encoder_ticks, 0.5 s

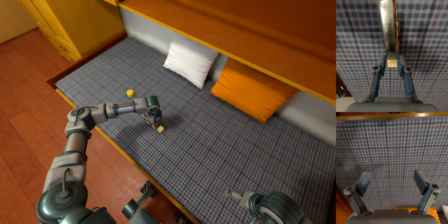R joints 108 53 -78 129 -89 98 -105, 450 -194 402, -1 0 -100, 0 100 0, 96. L joints 79 58 -65 98 71 -85 -55, 554 341 237, 0 -1 -100, 100 -4 0, 27. Torso joints 72. Base. Head 39 60. Camera 309 43 1036, 38 31 -87, 63 -78 0
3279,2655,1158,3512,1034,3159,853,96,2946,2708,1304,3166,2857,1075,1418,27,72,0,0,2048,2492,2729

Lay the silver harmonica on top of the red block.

3280,2655,1159,3513,1034,3159,854,96,2951,2661,1269,3174,2833,1083,1417,18,72,0,0,2048,2490,2729
